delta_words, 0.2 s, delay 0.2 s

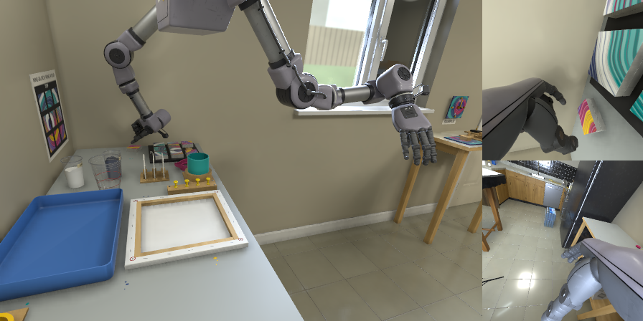R 525 222 705, 30 95 2, -9 5 -100, 96, tips 15 -12 123, 26 105 124, 5 106 125, -16 106 122, -40 102 103. L -520 411 1258, -74 65 -14, 28 10 -96, 41, tips 15 -8 124, 24 -85 126, 5 -43 74, -11 -40 66, -27 -37 60. Base. Camera 474, 2 37 93, 100 -6 0

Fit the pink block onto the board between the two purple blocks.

R right 0 L left 1 down 33 tipaway 0 open 3t500502500i500498500m500500499r500500500l500499499 B500500500
